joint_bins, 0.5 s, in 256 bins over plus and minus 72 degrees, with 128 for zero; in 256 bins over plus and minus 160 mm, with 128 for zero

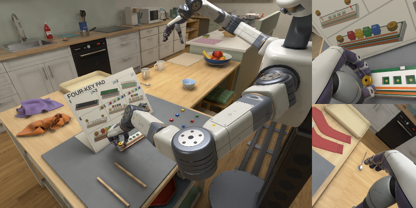R joints 108 29 -76 87 -106 93 -125, 615 -108 402, 0 0 -100, 100 0 0, 96, tips 15 -12 123, 21 106 124, 4 106 125, -13 107 122, -28 104 102. L joints 65 70 -80 96 51 -52 53, 587 428 46, 0 0 -100, -97 -24 0, 21, tips 20 -29 124, 24 -65 125, 6 -66 125, -10 -42 57, -22 -42 52. Torso joints 626. Base. Camera 99 828 633, 49 -70 -53, -83 -56 -3

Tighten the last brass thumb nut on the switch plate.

128 128 128 128 128 128 128 255 128 128 128 128 128 128 128 128 128 128 128 128 128 128 128 127 116 133 127 112 88 180 65 125 130 129 128 126 128 128 127 128 128 129 133 129 131 132 128 128 128 128
